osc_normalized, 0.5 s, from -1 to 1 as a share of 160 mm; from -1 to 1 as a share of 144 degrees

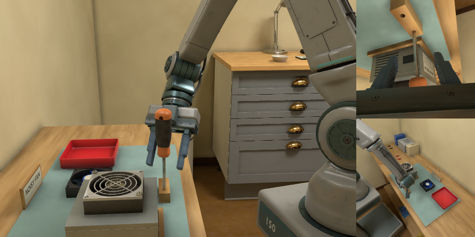R 343 -217 96, 34 52 -78, -85 53 -1, 56. Camera 504 438 408, -27 -91 -30, -96 28 0

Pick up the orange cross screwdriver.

[0.011, 0.027, 0.332, -0.059, 0.028, 0.013, -0.01]
